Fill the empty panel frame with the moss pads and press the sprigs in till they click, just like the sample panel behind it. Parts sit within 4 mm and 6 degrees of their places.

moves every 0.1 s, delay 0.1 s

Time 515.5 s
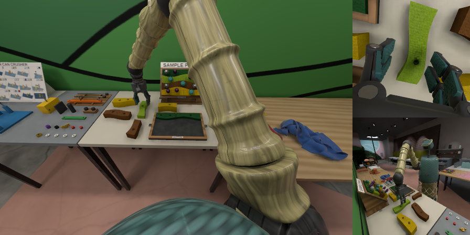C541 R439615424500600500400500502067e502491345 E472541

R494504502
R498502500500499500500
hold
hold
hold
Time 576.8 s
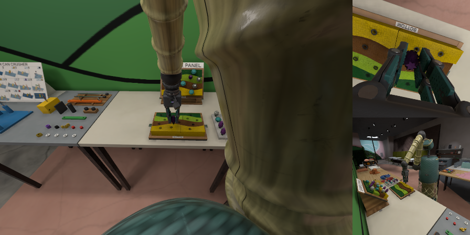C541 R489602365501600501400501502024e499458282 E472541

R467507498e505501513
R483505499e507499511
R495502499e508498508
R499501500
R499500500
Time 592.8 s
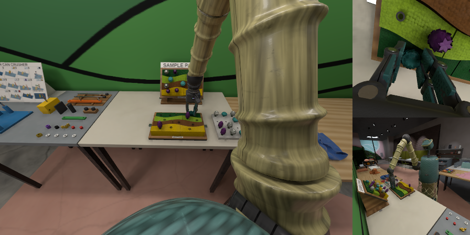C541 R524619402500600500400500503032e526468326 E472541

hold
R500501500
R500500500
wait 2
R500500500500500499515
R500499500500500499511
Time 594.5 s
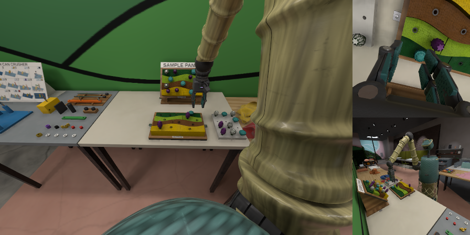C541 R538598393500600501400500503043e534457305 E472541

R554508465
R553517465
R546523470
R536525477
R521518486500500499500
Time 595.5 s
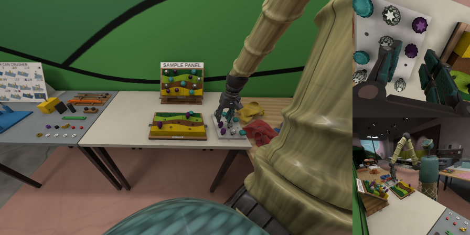C541 R566609374500600501400500503043e552455303 E472541

R499505500500500500491
R499511500
R500516500
R500517500
R500515499
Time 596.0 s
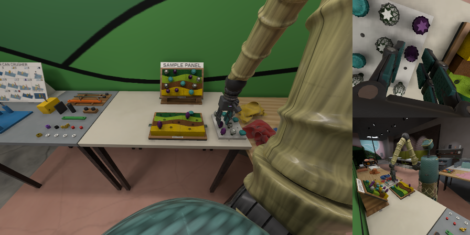C541 R566615375500600500400500503034e553458308 E472541

R500512499
R499509499
R499506500
hold
hold
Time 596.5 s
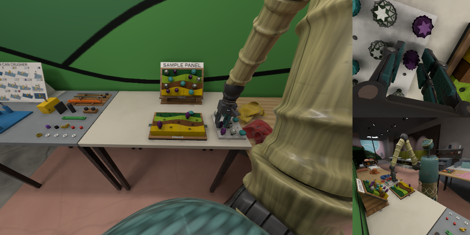C541 R566620375500600501400500503034e554460312 E472541

hold
hold
R500500500500500500479
hold
hold
hold
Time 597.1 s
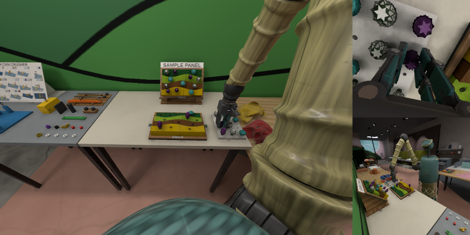C541 R566620375500600501400500503024e554460312 E472541

R499498499
R499492499
R498482500
R491467503
R481455506
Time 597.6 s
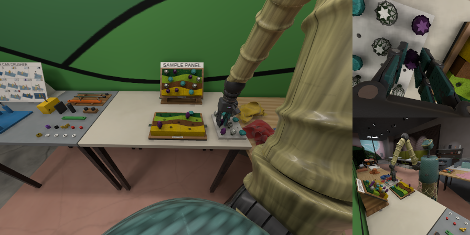C541 R564612375500600501400500503024e552456305 E472541

R465453512
R452460517
R445476520
R442489521
R441497521
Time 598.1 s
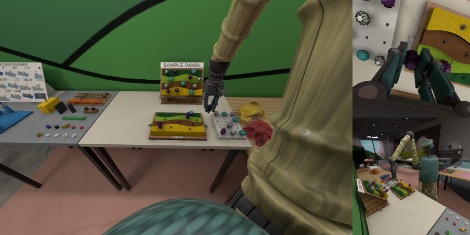C541 R539594384501600500400501503024e534454297 E472541

R440500521
R440506520
R440513520
R440525521
R442533520
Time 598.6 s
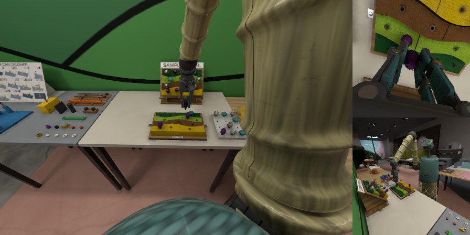C541 R507599395501600500400501503024e514461307 E472541

R450534517
R462528513
R477517508
R490508504
R497503501
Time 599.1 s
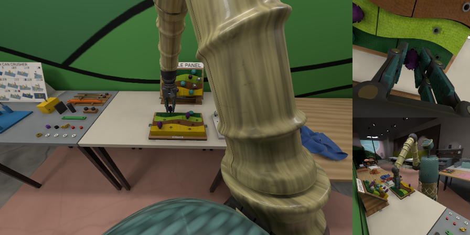C541 R490611402500600500400500503024e504469316 E472541

hold
hold
R500501499
R500503499
R500505499
R500506500
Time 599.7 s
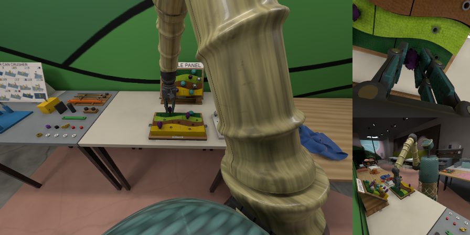C541 R489613402500600501400500503024e503470318 E472541

R500506500
R500505500
R500505500
R500505500
R500505499
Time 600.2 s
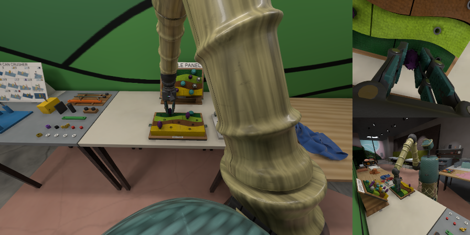C541 R490616402500600501400500503024e503471319 E472541

R500505499
R499504500
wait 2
R500501500
R500500500
hold
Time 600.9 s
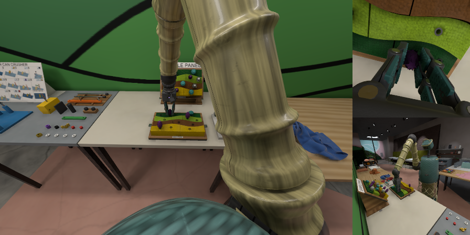C541 R490617401500600501400500503024e503471320 E472541

hold
R500499500500501500519
hold
R500498500500500500500
R500496500
R500492500
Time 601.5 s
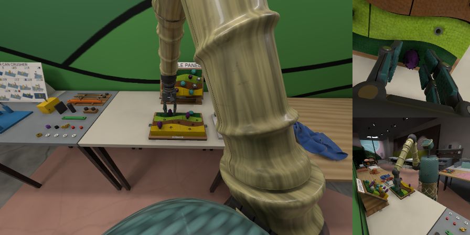C541 R490616402500600501400500503043e503471320 E472541

R500485499
R504472498
R510463496e508485477
R525469492e515484478
R540482488
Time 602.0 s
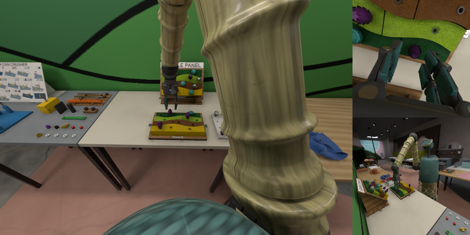C541 R495602400500600501400500503043e508465311 E472541

R552493485
R559498483
R561500481
R561500481
R562500481
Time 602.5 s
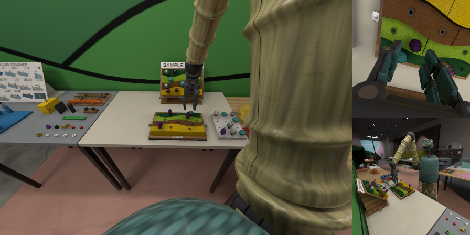C541 R526601390499600501400499503043e528457305 E472541

R562500482
R561500482
R561500481
R561501481
R561505482e522499497
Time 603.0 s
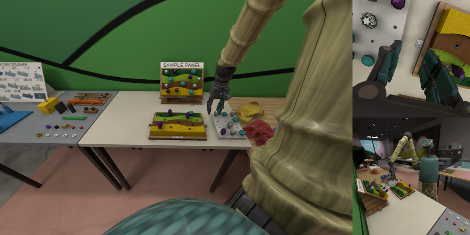C541 R560601380499600501400499503043e549454299 E472541

R554514485e512503508
R542524487e514506516
R527528492
R514528496
R504524499
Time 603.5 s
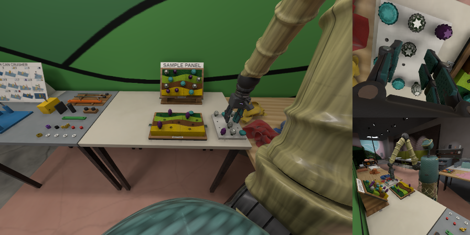C541 R579613374499600500400499503043e558458307 E472541

R500520499
R500515499
R500510500
R500505500
R499502500
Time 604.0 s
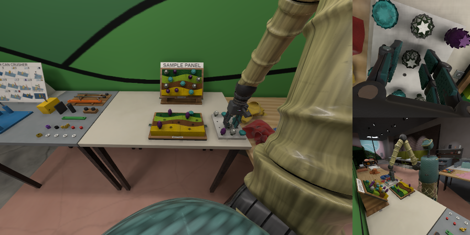C541 R580621374500600500400500503043e560461313 E472541

hold
hold
hold
R500499500500500500475
hold
R500500500
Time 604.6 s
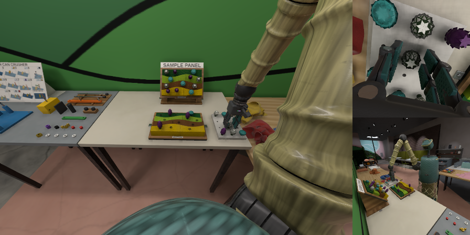C541 R580621374500600500400500503029e560461314 E472541

hold
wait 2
R500496500
R500488500
R494474501
R485458503
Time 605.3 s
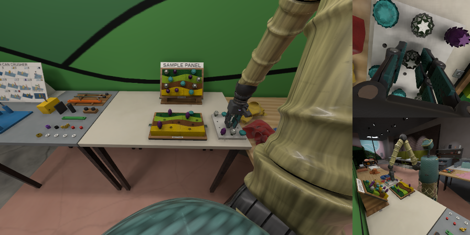C541 R580617374500600500400500503028e558458309 E472541

R471452506
R456456510
R445468514
R440483516
R439495516
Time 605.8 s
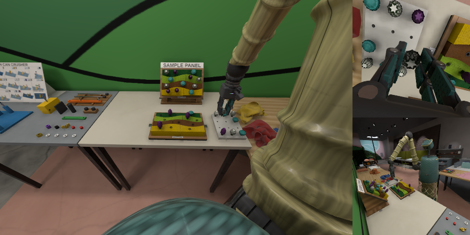C541 R558596380501600501400501503028e538453296 E472541

R439499516
R438501516
R437500516
R437501515
R438501515
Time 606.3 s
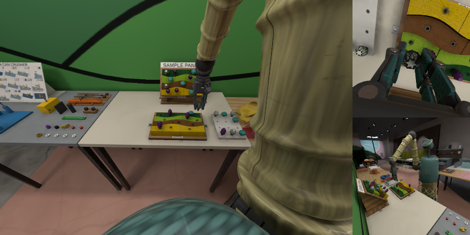C541 R525595389501600500400501503028e518457299 E472541

R438501516
R438501516e465513507
R438503516
R438508516
R444518515
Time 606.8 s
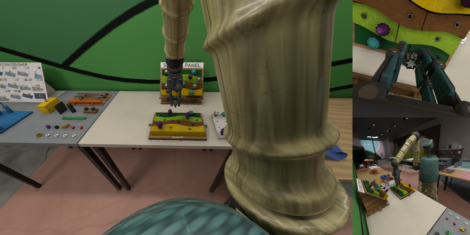C541 R492596397501600500400501503028e499465304 E472541

R455530512
R469535508
R484532504
R494523501
R499512500
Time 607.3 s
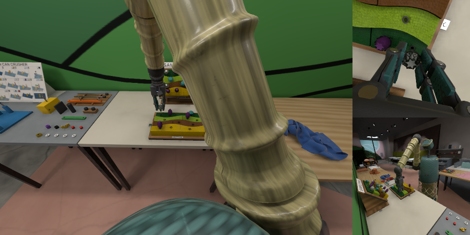C541 R474611402500600500400500503028e490474313 E472541

R500505499
hold
hold
hold
R500501500
R500503500
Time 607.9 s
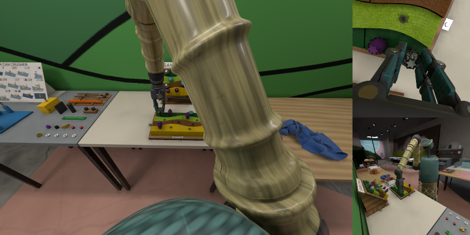C541 R474613402500600500400500503028e490474314 E472541

R500505499
R500505499
R500505500
R500505500
R500505500
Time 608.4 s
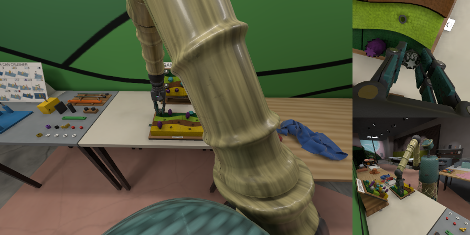C541 R474616402500600500400500503028e489475316 E472541

R500505499
R500505499
R500505500
R499504500
hold
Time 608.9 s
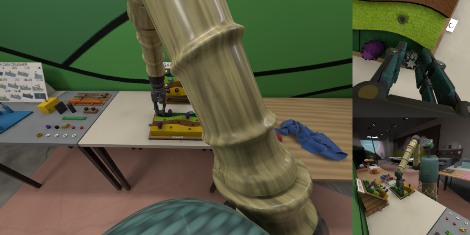C541 R474618402500600500400500503028e488476317 E472541

hold
R500501500
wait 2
R500500500500499500515
R500500500500499500511
R500499499
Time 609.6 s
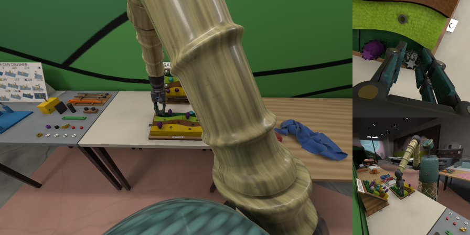C541 R474618402500600500400500502041e489476317 E472541

R500497499
R499491500
R500485500
R504474498e503489483
R510465495
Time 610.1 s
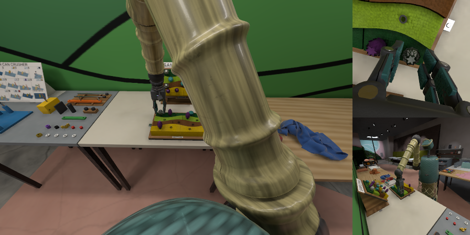C541 R474611402500600500400500502039e490473312 E472541

R524471489
R538484484
R549494479
R555498476
R557499474
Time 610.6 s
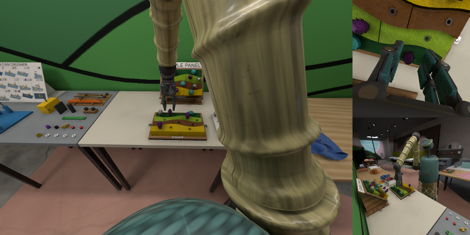C541 R496603392500600501400500502039e504463304 E472541

R557500474
R558500474
R558500474e529488488
R558500474
R557500475
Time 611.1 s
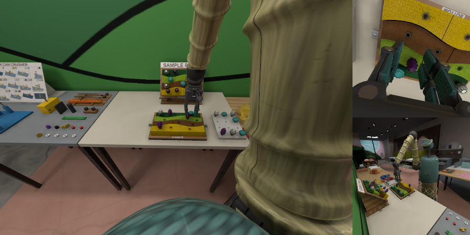C541 R527603378499600501400499502039e523456298 E472541

R557500475
R558500475
R556500475
R553501476
R542508481e518500498
